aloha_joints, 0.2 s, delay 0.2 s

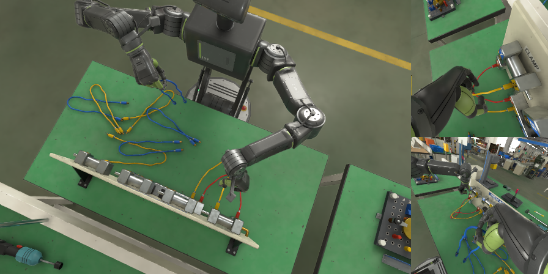R joints 123 54 -71 112 -61 74 -133, 344 -92 1276, -15 40 -91, 84 53 10, 0, tips 18 38 107, 19 52 108, 6 45 62, -10 43 56, -22 42 51. L joints 114 39 -101 82 -90 97 -35, 572 247 1086, 31 -38 -87, 12 -89 43, 15, tips 17 -26 107, 17 -68 108, 7 -44 74, -10 -40 66, -21 -39 59. Torso joints 401. Base. Camera 653 189 2110, -22 -9 -97, -39 92 0
[1.982, 0.684, -1.766, 1.429, -1.569, 1.701, -0.610, 0.15, 0.017, -0.026, 0.107, 0.017, -0.068, 0.108, 0.007, -0.044, 0.074, -0.010, -0.040, 0.066, -0.021, -0.039, 0.059, 2.148, 0.942, -1.238, 1.959, -1.066, 1.297, -2.323, 0.00, 0.018, 0.038, 0.107, 0.019, 0.052, 0.108, 0.006, 0.045, 0.062, -0.010, 0.043, 0.056, -0.022, 0.042, 0.051, 0.401, 0.000, 0.000, 0.000]

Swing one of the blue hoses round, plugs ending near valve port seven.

[1.982, 0.684, -1.766, 1.428, -1.569, 1.701, -0.611, 0.16, 0.017, -0.026, 0.107, 0.017, -0.068, 0.108, 0.007, -0.044, 0.073, -0.010, -0.040, 0.066, -0.021, -0.039, 0.060, 2.173, 0.802, -1.329, 1.887, -1.248, 1.280, -2.108, 0.00, 0.021, 0.060, 0.092, 0.024, 0.032, 0.093, 0.006, 0.045, 0.062, -0.010, 0.043, 0.055, -0.021, 0.042, 0.051, 0.401, 0.000, 0.000, 0.000]
